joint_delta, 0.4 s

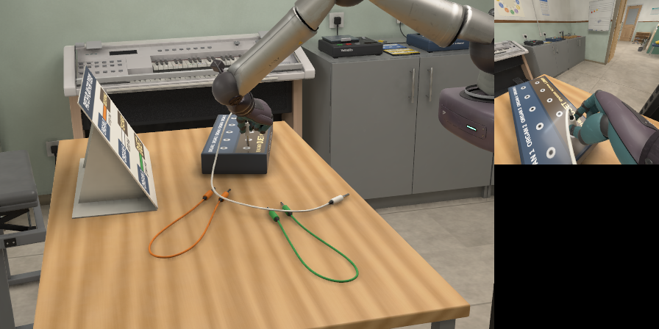R joints 12 66 -13 67 139 -71 -2, 533 -356 115, 14 -59 -79, -95 -30 5, 1, tips 15 36 124, 16 59 125, 7 45 63, -10 43 56, -22 42 51. Torso joints 761. Base. Camera 872 1288 615, -19 -92 -34, -98 21 -3

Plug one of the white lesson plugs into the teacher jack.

R501516501491499501506499t502516494i502484494m500499500r500499500l501500500 B500500500
